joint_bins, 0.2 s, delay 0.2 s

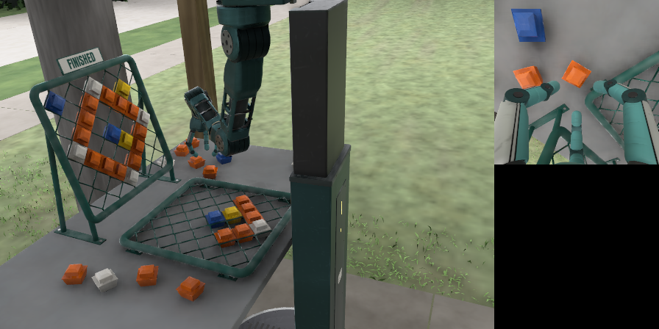R joints 37 16 98 -20 -80 -150, 409 -291 113, -1 1 -100, -36 93 1, 62, tips 0 -39 153, 34 20 152, -34 19 152. Torso joints 736. Base. Camera -403 1082 803, 38 -82 -43, -92 -39 -7

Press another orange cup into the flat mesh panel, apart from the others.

129 128 121 128 134 130 107 128 128 128 128 128 128 128 128 128 128 128 128 128
